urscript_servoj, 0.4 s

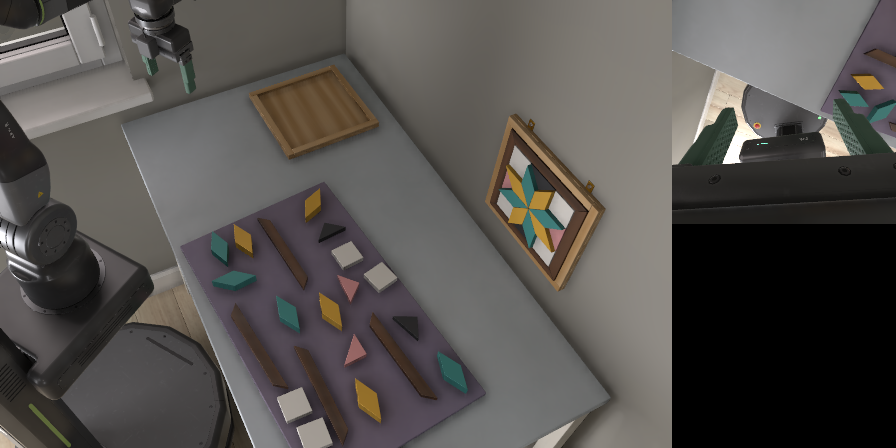R joints -3 10 92 0 78 6, 428 -47 319, 0 0 -100, -6 -100 0, 87. Torso joints 433. Base. Camera -277 -827 1169, 52 30 -80, 50 -87 0
servoj([-0.0487, 0.1693, 1.6102, 0.0004, 1.3626, 0.1040])
rq_move(54)
set_torso([0.433])
set_base([0.000, 0.000, 0.0000])

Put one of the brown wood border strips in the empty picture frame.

servoj([0.2571, 0.1046, 1.6774, 0.0045, 1.3593, 0.1363])
rq_move(182)
